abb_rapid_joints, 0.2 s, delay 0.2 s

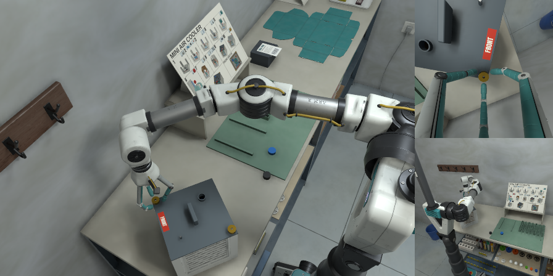R joints 94 -6 -103 41 -77 84 -166, 627 147 226, 0 0 -100, 85 53 0, 38, tips 0 -25 200, 22 12 200, -22 12 200. Torso joints 493. Base. Camera 146 506 1217, 36 -52 -78, -87 -49 -7
MoveAbsJ [93.7,-6.1,-102.9,40.5,-77.5,84.0,-166.4], vmax, fine, tool0;
g_MoveTo 37.7;
Set_thumb [0.0,-25.4,199.7];
Set_index [21.9,12.3,199.7];
Set_middle [-21.9,12.4,199.7];
Set_torso [492.6];
Set_base [0.0,0.0,0.0];

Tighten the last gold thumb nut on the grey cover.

MoveAbsJ [93.6,-6.0,-103.0,40.6,-77.5,83.9,-166.1], vmax, fine, tool0;
g_MoveTo 24.7;
Set_thumb [0.0,-18.2,199.7];
Set_index [15.9,8.7,199.7];
Set_middle [-16.9,9.4,199.7];
